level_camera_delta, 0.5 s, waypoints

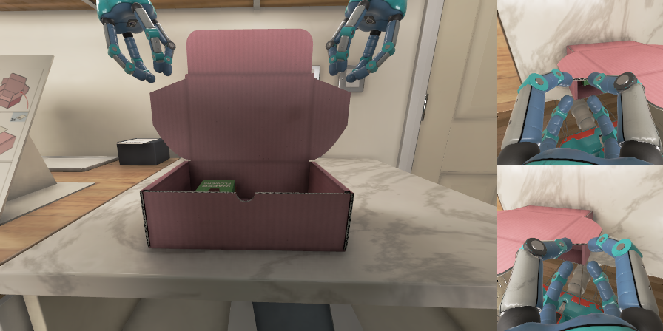R 163 -69 372, -35 94 0, 64 24 -73, 29, tips 0 -22 123, 21 0 123, 0 21 123, -21 0 123. L -160 -70 381, 35 94 -1, 68 -25 69, 30, tips 0 22 123, 21 0 123, 0 -21 123, -21 0 123. Base. Head 4 14. Camera 161, 0 24 97, 100 0 0

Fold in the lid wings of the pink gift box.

R491540501500500500501t500500499i500500500m500500500r500500500 L510540499500500499501t500500500i501500500m500499500r500500500 B500500500
